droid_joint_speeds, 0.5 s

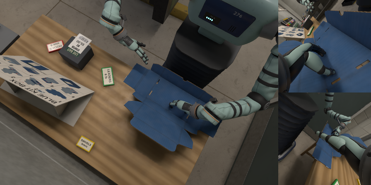R joints 2 62 2 123 128 -90 -27, 319 -270 938, 2 14 -99, 11 98 14, 46, tips 68 61 76, 20 116 86, 3 124 89. L joints 33 23 -27 104 92 -103 -6, 417 54 875, 1 0 -100, -7 100 0, 58, tips 13 -4 105, 17 -74 105, 4 -74 105. Torso joints 272. Base. Camera 699 -34 1732, -27 -13 -95, -54 84 4

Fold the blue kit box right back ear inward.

[0.00, 0.00, 0.00, 0.00, 0.00, 0.00, 0.00, 0.00, -0.105, -0.115, -0.001, -0.001, -0.006, 0.004, 0.000, -0.017, 0.002, 0.00, 0.00, 0.00, 0.00, 0.00, 0.00, 0.00, 0.24, 0.000, 0.000, 0.000, 0.000, 0.000, 0.000, -0.001, -0.002, 0.000, 0.000, 0.000, 0.000, 0.000]
